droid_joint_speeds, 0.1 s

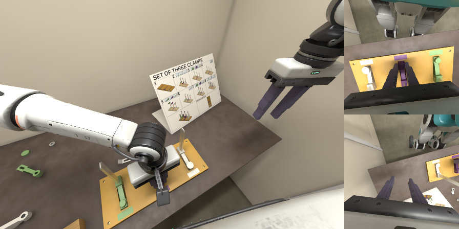R joints 111 80 -85 119 -74 110 -130, 339 -370 1068, 0 0 -100, 15 99 0, 50. L joints 97 10 -107 120 -91 72 -55, 278 -1 876, -1 0 -100, -26 97 0, 26. Torso joints 368. Base. Camera 149 -18 1339, 68 -15 -72, -22 -97 0

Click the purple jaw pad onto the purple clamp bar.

[0.00, 0.00, 0.00, 0.00, 0.00, 0.00, 0.00, 0.61, -0.03, 0.00, -0.03, 0.00, -0.04, -0.02, 0.01, 1.00, 0.000, 0.000, 0.000, 0.00]
